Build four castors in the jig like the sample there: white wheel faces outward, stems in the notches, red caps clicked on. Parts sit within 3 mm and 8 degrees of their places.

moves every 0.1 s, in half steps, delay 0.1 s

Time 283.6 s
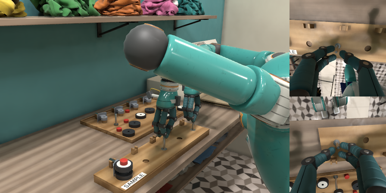C517 R547592498500599486437489423011t500484645i512515647m488510645e582542571 L517589459493600496561507579011t500514645i512484647m488488645e501513391

R470472530 L437484575499500502500e493500561
R458484538502500501500m500503501 L435494581500500503500
R454496543 L435500581m500499500
R451498543503500502500 L433500580
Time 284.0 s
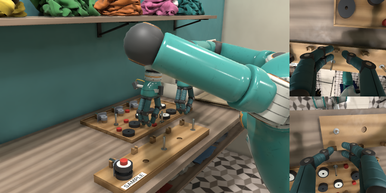C517 R541587503499599486437489423018t500482646i512517647m488516646e583539572 L505586473493600495560508579018t500518645i512482647m488484646e500513403

R451500543e502496501 L433502580503500502500
R454502543e500496500 L434502578
R453502544503500500500e497498498 L433502580502500504500e510518581
R453500544504500501500 L435500581
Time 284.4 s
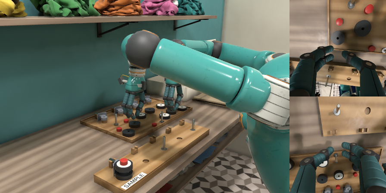C517 R529587514499599487437489423018t500482646i512517647m488517646e584539572 L489587493493600496560508579019t500518645i512482647m488483646e500518419

R457502540 L433502580502500504500
R463504535 L437506575
R470502525502500501500 L448502564
R479500517 L462500546
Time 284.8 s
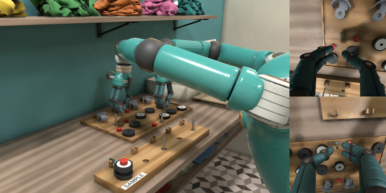C517 R520587523499599489437491423018t500482646i512517647m488517646e582539571 L475587509492600496560508579019t500518645i512482647m488483646e505524439

R490500510 L478500526502500504500
hold
hold
hold
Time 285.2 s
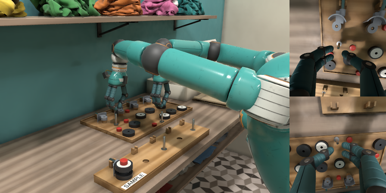C517 R518587525498599489437491423018t500482646i512517647m488517646e581539570 L472587514491600497560508579019t500518645i512482647m488483646e509529449

R500508500 L500508500
R500520500 L501518498
R501534498 L501534498
R501542498 L501542498
